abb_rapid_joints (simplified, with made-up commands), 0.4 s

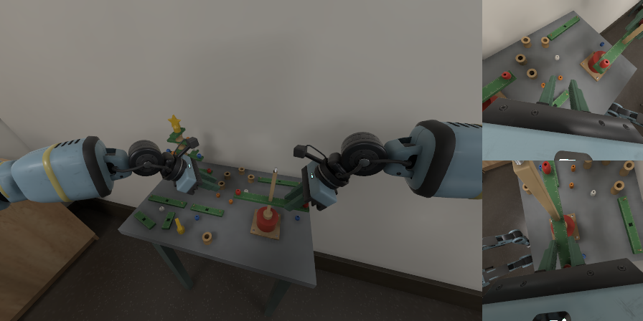R joints 138 50 -113 115 -73 49 -18, 485 -135 935, 11 48 -87, 97 -24 -1, 23. L joints 120 45 -99 103 -80 38 -15, 565 85 923, 27 -65 -71, -93 -38 0, 26. Torso joints 383. Base. Head 0 38. Camera 209 0 1298, 79 0 -62, 0 -100 0
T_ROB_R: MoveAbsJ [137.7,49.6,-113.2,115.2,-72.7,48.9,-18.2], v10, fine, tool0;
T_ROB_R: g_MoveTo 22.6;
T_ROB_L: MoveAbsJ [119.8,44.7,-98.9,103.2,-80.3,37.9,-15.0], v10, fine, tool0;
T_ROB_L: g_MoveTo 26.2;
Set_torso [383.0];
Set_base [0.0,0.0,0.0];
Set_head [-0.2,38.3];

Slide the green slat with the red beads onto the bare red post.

T_ROB_R: MoveAbsJ [133.3,48.4,-117.1,114.6,-77.9,42.9,-17.9], v150, fine, tool0;
T_ROB_R: g_MoveTo 0.0;
T_ROB_L: MoveAbsJ [119.7,44.7,-98.9,103.2,-80.3,37.9,-15.0], v10, fine, tool0;
